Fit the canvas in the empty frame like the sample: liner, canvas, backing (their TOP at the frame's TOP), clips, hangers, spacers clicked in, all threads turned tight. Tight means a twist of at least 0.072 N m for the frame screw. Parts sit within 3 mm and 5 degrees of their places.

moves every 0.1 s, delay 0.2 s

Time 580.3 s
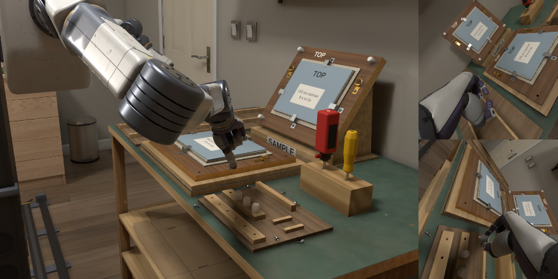C518 R512596508539592505496497600005t516532625i515561626m506544567r490541559l478540554e482538402 L458573629500600500400500499005t518467606i518439608m506457574r490460566l479461560e353519643

R466510527502489474500
R475515520502492483500
R484516513501495491500
R490513508501498495500
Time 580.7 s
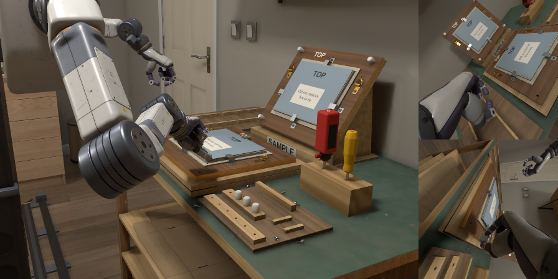C518 R496598522571568518476499597005t516532625i516560626m506544567r490541559l478540554e464560408 L458573629500600500400500499005t518467606i518439608m506457574r490460566l479461560e353518643

R495508505500499497500
hold
R500501500
hold
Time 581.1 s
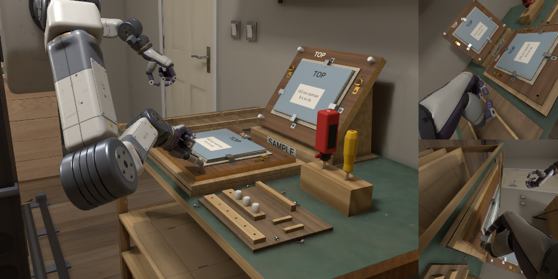C518 R491603526577560522472501596005t516532625i516560626m506544567r490541559l478540554e456566411 L458573629500600500400500499005t518467606i518439608m506457574r490460566l479461560e353519643

hold
R500500500
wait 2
R501504501500500502500
R502507501499501503500
R502507500
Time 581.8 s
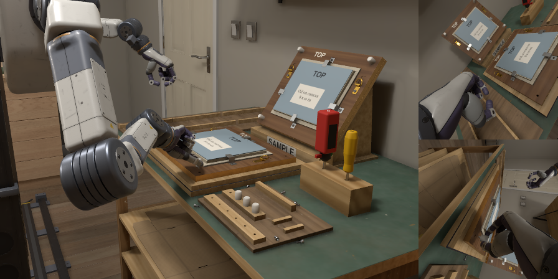C518 R491603526577560522472501596005t516532625i516560626m506544567r490541559l478540554e456566411 L458573629500600500400500499005t518467606i518439608m506457574r490460566l479461560e353519643

R500505500499500501500
R499504500
R500504500
hold
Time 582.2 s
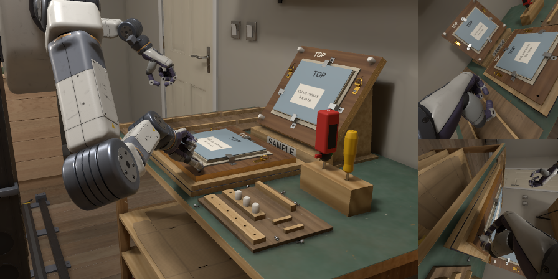C518 R492606526575563521473501596005t516532625i516560626m506544567r490541559l478540554e457567412 L458573629500600500400500499005t518467606i518439608m506457574r490460566l479461560e353519643

hold
R500500500
hold
hold
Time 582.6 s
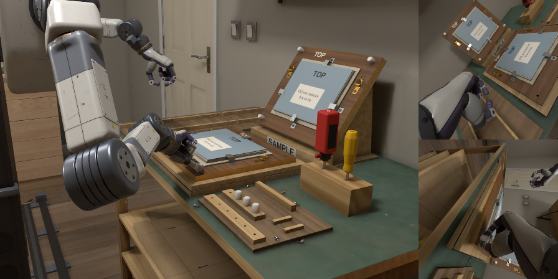C518 R492607526575563521472501596005t516532625i516560625m506544567r490541559l478540554e457567412 L458573629500600500400500499005t518467606i518439608m506457574r490460566l479461560e353519643

Rt500503499i500498499
Rt500501500i500499500
Rt500498500i500502500
Rt500496500i500504500
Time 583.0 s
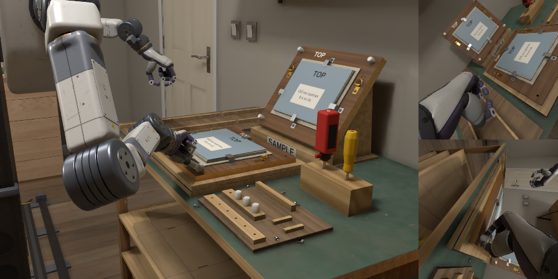C518 R492607526575563521472501596005t516532625i516561625m506544567r490541559l478540554e457567412 L458573629500600500400500499005t518467606i518439608m506457574r490460566l479461560e353519643

Rt500492500i500508500m500500502r500500502l500500501
Rt499494500r500500503l500499503
Rt499497500m500500502r500500503l500499504
Ri499501500m500500502r500500503l501499504
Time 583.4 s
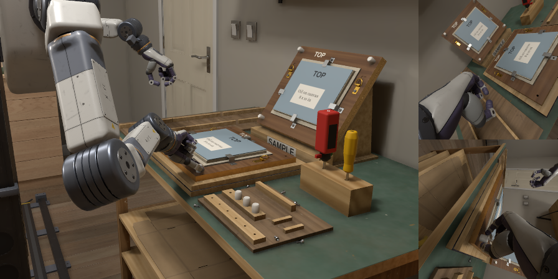C518 R492607526575563521472501596012t516527625i516565626m506544567r490541560l478540554e457567412 L458573629500600500400500499005t518467606i518439608m506457574r490460566l479461560e353519643

Rm500500502
Rm500500502r500500502
R500497500m500500502l500500501
R500492500m500500502r500499501
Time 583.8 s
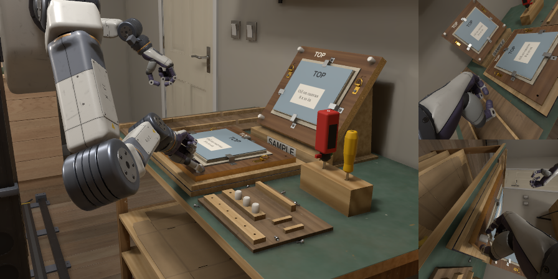C518 R492607526575563521472501596017t515524625i515569626m506544570r490541564l479539559e457567412 L458573629500600500400500499005t518467606i518439608m506457574r490460566l479461560e353519643

R500488500m500500502r500499501
R500486500m500500502r500499501
R500486500m500500502
R500487500
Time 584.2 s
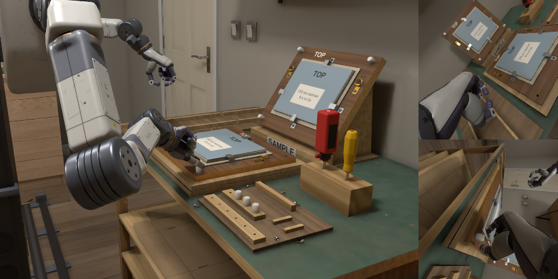C518 R492603526575563521472501596017t515524625i515569626m506544572r490540565l479539559e458566412 L458573629500600500400500499005t518467606i518439608m506457574r490460566l479461560e353519643

R500490500
R500494500
R500498500
hold
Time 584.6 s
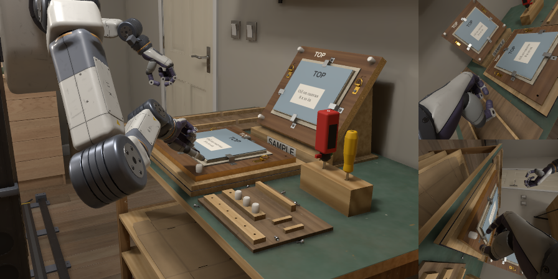C518 R492598526575563521472501596017t515524625i515569626m506544574r490540566l479539559e460565412 L458573629500600500400500499005t518467606i518439608m506457574r490460566l479461560e353519643

hold
Rt500499500i500501500m500500501
Rt500492501i501510502m499501512
Rt500479501i503522501m498510532
Rt500470499i506530499m498539546
Rt500472497i505523497m500560536
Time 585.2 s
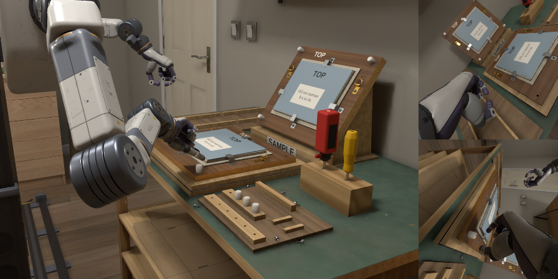C518 R492598526575563521472501596025t515520625i515576627m506543582r490540566l479539559e460565412 L458573629500600500400500499005t518467606i518439608m506457574r490460566l479461560e353519643

Ri506514497m502549517
Rm502527502
hold
hold
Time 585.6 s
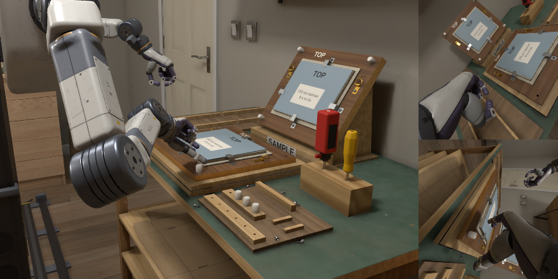C518 R492598526575563521472501596096t515489623i522602626m506601626r490540566l479539559e460565412 L458573629500600500400500499005t518467606i518439608m506457574r490460566l479461560e353519643

hold
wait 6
R501499501500506505500t500512501i500493500m500491500
R501498501500512511500t500516501i500489500m500487500
R502497503500519517500t500514501i500489500m500487500
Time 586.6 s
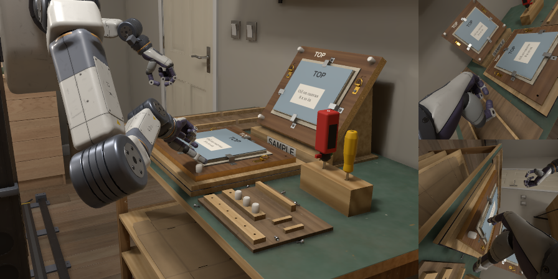C518 R492598526575563521472501596096t515488623i524603625m506606625r490540566l479539559e460565412 L458573629500600500400500499005t518467606i518439608m506457574r490460566l479461560e353519643

R503497503500523520500t500512500i500490499m500488500
R503497503501525522500t500513500i500488500m500488500
R503497502502525522500t500513500i500488500m500488500
R503497501504525522500t500511500i500487500m500488500
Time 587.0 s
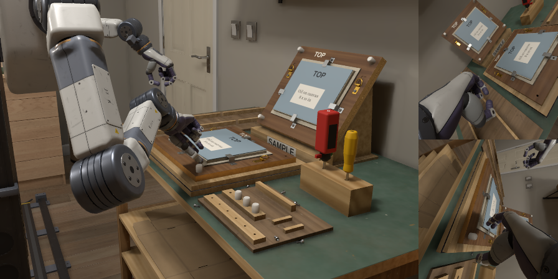C518 R492598526562578504497498600070t515505625i523590625m506591625r490540566l479539559e457573420 L458573629500600500400500499005t518467606i518439608m506457574r490460566l479461560e353519643

R504498501506525521500t500509500i500488500m500488500
R504498500508525520500t500509500i500493500m500489500
R503498500509524519500t500502500i500499500m500499500
R503499499507519515500t500502500i500497500m500497500
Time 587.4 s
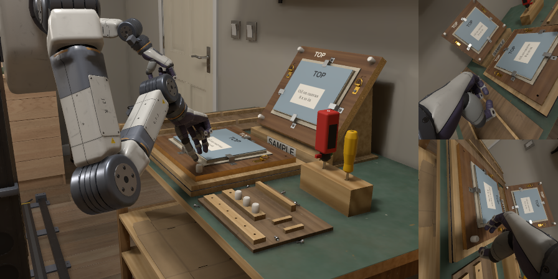C518 R492597526533594491534497594039t515520625i523573625m506575625r490540566l479539559e453580433 L458573629500600500400500499005t518467606i518439608m506457574r490460566l479461560e353519643

R503501499506515511500t500501500i500498500
R502504499506513509500t500506498i500496499m500495499r500500498l500500499
R502505500506512509500t500503500i500499500m500499500r499500500l501500500
R501504500503507505500t500506499i500497500m500498500r500500499l500500499
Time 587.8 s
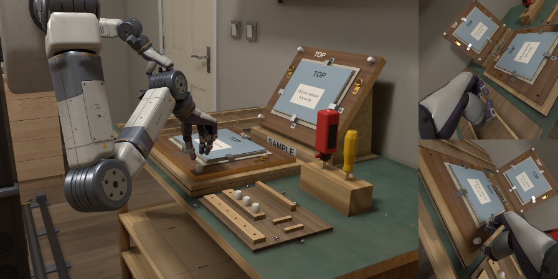C518 R493597526508600496560499580030t515524625i523569625m506569625r490540566l479539559e447584439 L458573629500600500400500499005t518467606i518439608m506457574r490460566l479461560e353519643

R501502500501503502500t500499500i500501500m501500500r500500501l500500501
Rt500498500i501500500
Ri500501500m500501500
hold
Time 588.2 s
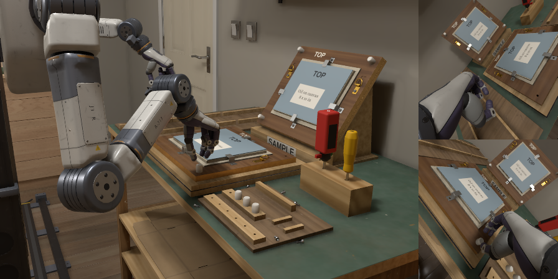C518 R493599526500600501569500573023t515529624i523567625m506567625r490540565l479539559e444585441 L458573629500600500400500499005t518467606i518439608m506457574r490460566l479461560e353519643

hold
R500506500500499499500
R500513500
R499517500
R499516500499500500500
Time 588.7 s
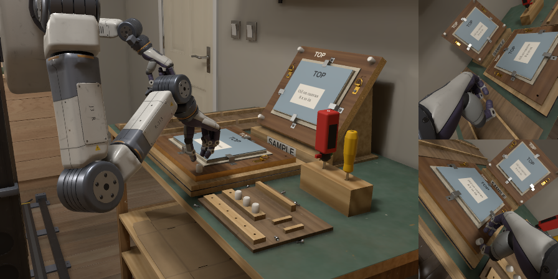C518 R493600526500600501568499573026t515526624i524568625m506568625r490540566l478539560e443585440 L458573629500600500400500499005t518467606i518439608m506457574r490460566l479461560e353519643

R500510500
hold
hold
R500500500t500504500i500496500m500496500
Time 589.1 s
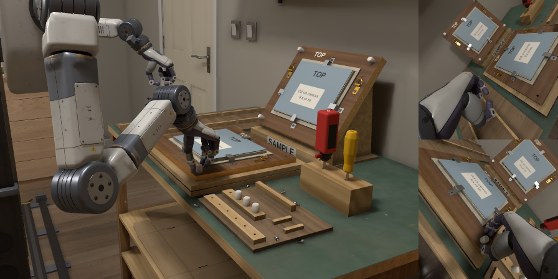C518 R493606526500600500568500573026t515526624i524568625m506568625r490540566l478539560e441585439 L458573629500600500400500499005t518467606i518439608m506457574r490460566l479461560e353519643

hold
Ri500496500m500496500
Rt500503500i500496500m500496500
Ri500496500m500496500
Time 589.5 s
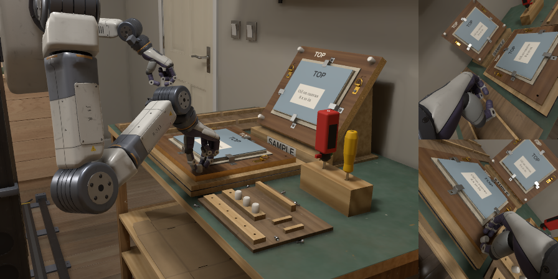C518 R493606526500600500568500573020t515529624i524565625m506564625r490540566l478539560e441585439 L458573629500600500400500499005t518467606i518439608m506457574r490460566l479461560e353519643

Rt500503500i500496500m500496500
Rt500503500i500496500m500496500
Rt500498500i500496500m500501500
Rm500501500
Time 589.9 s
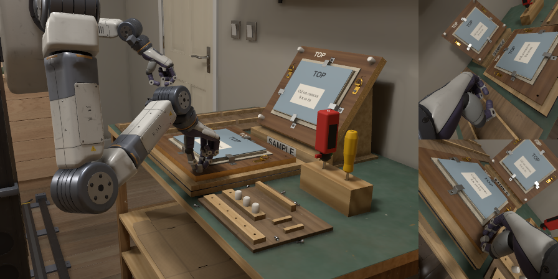C518 R493606526500600500568500573013t515531624i524560625m506560625r490540566l478539560e441585439 L458573629500600500400500499005t518467606i518439608m506457574r490460566l479461560e353519643

Rt500505499i500499499m500498499l500500499
Rt501510498i499498499m500495499r500500497l501500497
Rt500506499i500499499m500497499
Ri499497499m500497499r500500497l501501497
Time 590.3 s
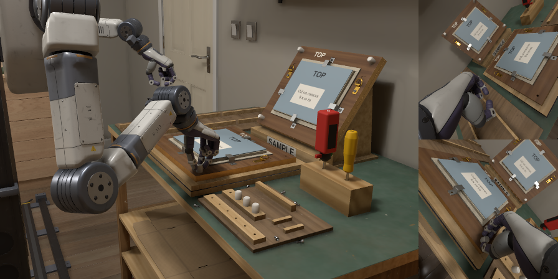C518 R493606527500600500568500573012t515532624i524558625m506560625r490540566l478539559e441585439 L458573629500600500400500499005t518467606i518439608m506457574r490460566l479461560e353519643

Rt500505499m500496499r500500497l501500497
Rt500506498m500496498l500500498
Rt500507498i500497499r500500497l500500498
Rm500496498r500500497l500501498
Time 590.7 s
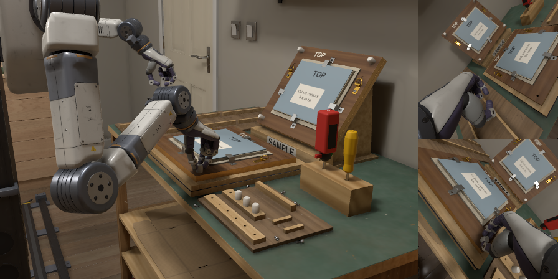C518 R493606526500600500568500573011t515532624i523558625m506559625r490540561l479539555e441585439 L458573629500600500400500499005t518467606i518439608m506457574r490460566l479461560e353519643

Rt501510498i499495499m500494498r500501498
Rt502521493i498490497m499489496l500501499
R500501500t504532486i497485494m499484492r500502499l500501499
R500504500t504533485i497484493m499483491
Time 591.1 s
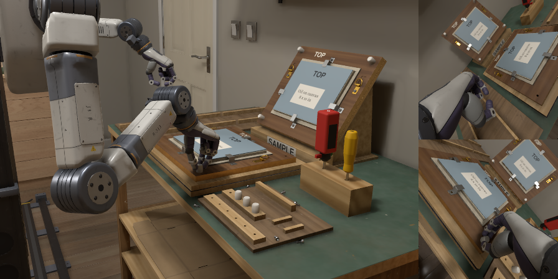C518 R493606526500600500568500573010t515533624i524557625m507559625r490540559l479540553e441585439 L458573629500600500400500499005t518467606i518439608m506457574r490460566l479461560e353519643

R500507500i497484493m498482491r499501499l500501499
R500510500500500500500t504535483i496483493m497481490r499501498l500501499
R500513499t505539479i496482491m499479488
R502515499t506541476i496482491m504480488r500501499l500500499
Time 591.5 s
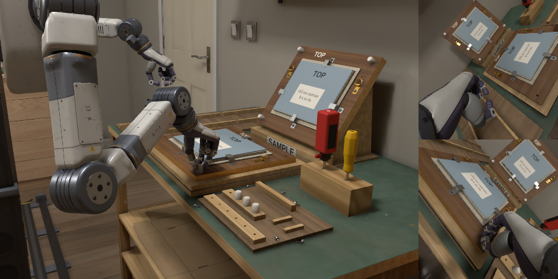C518 R492606527501600500568499573005t515535624i524554624m503557625r490542557l478541552e441584439 L458573629500600500400500499005t518467606i518439608m506457574r490460566l479461560e353518643

R504517499t506543474i497480489
Rm503478488
R502517500t504543474i495481490
hold
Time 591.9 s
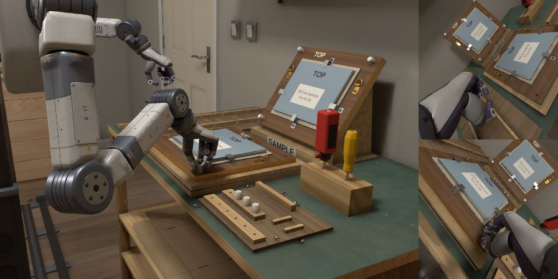C518 R492607526502600501568498573004t518536623i525553624m504558624r490543556l478542551e440584438 L457573628500600500400500499005t518467606i518439608m506457574r490460566l479461560e353518643

hold
hold
R502512500
R502507500
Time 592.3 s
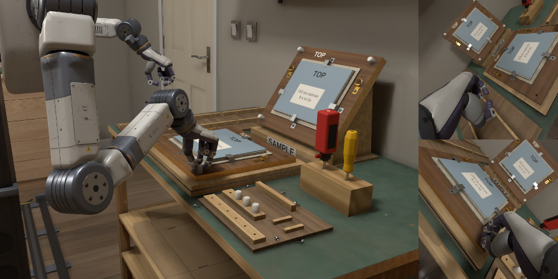C518 R492607526503600501568497573004t518536623i525553624m504558624r490543556l478542551e440584438 L457573628500600500400500499005t518467606i518439608m506457574r490460566l479461560e353519643

R502502501
R502498501
R502497501
hold
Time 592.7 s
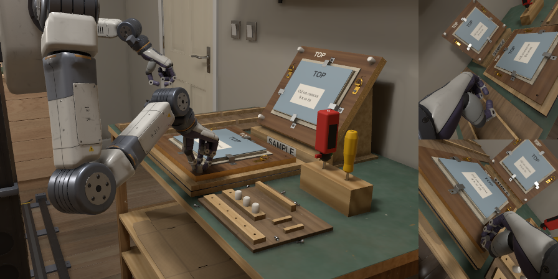C518 R492607526501600500568499573004t518537623i525554624m504558625r490543556l478542551e440585438 L458573629500600500400500499005t518467606i518439608m506457574r490460566l479461560e353519643

Rt504542474m501477486
hold
R501498501
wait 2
Rt501523490i496490496m501487494
Rt501500500i500499500m500499500
Rt500498500i500502500m500502500
Rt500497500i501504500m499504500
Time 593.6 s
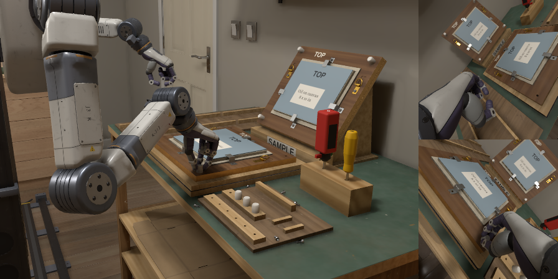C518 R493607526501600500568500573004t519537623i525555625m504558625r490543556l478542551e441585439 L458573629500600500400500499005t518467606i518439608m506457574r490460566l479461560e353518643

Rt499492500i501511500m500511500r500499502l500499501
Rt497491500i499512500m501510500r500499504l501497503
Rt497493500i498508500m502505500l500499504
Rt497498500r500499506l501499503
